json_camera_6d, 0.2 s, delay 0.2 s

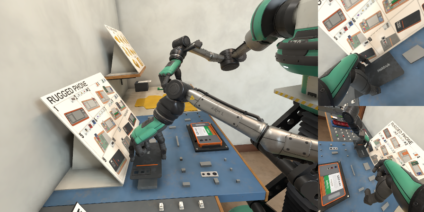R 65 -55 705, 19 96 20, -74 27 -62, 36, tips 15 12 112, 15 82 113, 6 43 74, -10 40 66, -22 39 59. L -33 151 508, 9 94 33, 100 -9 -2, 53, tips 15 -1 125, 15 -94 126, 7 -45 63, -10 -42 56, -22 -42 51. Base. Camera 349, -8 -94 -32
{"right": {"position": [0.065, -0.055, 0.705], "rotation": [0.652, 0.034, -0.758, -0.735, 0.275, -0.620], "gripper": 0.036, "thumb": [0.015, 0.012, 0.112], "index": [0.015, 0.082, 0.113], "middle": [0.006, 0.043, 0.074], "ring": [-0.010, 0.040, 0.066], "little": [-0.022, 0.039, 0.059]}, "left": {"position": [-0.033, 0.151, 0.508], "rotation": [-0.010, -0.330, 0.944, 0.996, -0.086, -0.020], "gripper": 0.053, "thumb": [0.015, -0.001, 0.125], "index": [0.015, -0.094, 0.126], "middle": [0.007, -0.045, 0.063], "ring": [-0.010, -0.042, 0.056], "little": [-0.022, -0.042, 0.051]}, "base": [0.000, 0.000, 0.000]}

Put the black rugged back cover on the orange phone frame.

{"right": {"position": [0.065, -0.055, 0.705], "rotation": [0.652, 0.034, -0.758, -0.735, 0.274, -0.620], "gripper": 0.036, "thumb": [0.015, 0.012, 0.112], "index": [0.015, 0.083, 0.113], "middle": [0.006, 0.043, 0.074], "ring": [-0.010, 0.040, 0.066], "little": [-0.021, 0.039, 0.059]}, "left": {"position": [0.028, 0.124, 0.552], "rotation": [-0.009, -0.329, 0.944, 0.996, -0.087, -0.021], "gripper": 0.038, "thumb": [0.015, -0.009, 0.125], "index": [0.015, -0.086, 0.127], "middle": [0.007, -0.044, 0.062], "ring": [-0.010, -0.043, 0.056], "little": [-0.021, -0.041, 0.052]}, "base": [0.000, 0.000, 0.000]}
